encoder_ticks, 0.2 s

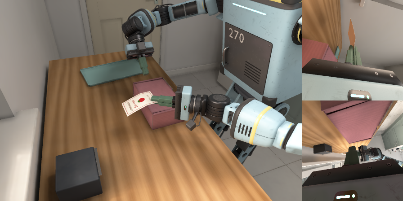R joints 76 43 -66 97 107 -61 130, 483 -87 1017, -1 77 -64, -100 -2 0, 0. L joints 59 48 -79 117 139 33 9, 512 93 1008, 82 -57 -5, 4 -3 100, 0. Torso joints 494. Base. Camera 727 626 1434, -28 -75 -60, -94 35 1
2908,2535,1299,3150,3265,1357,3525,0,2721,2600,1154,3378,3627,2425,2145,0,494,0,0,2048

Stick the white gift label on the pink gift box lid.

2908,2535,1299,3150,3265,1356,3525,0,2699,2559,1121,3444,3640,2529,2075,0,494,0,0,2048
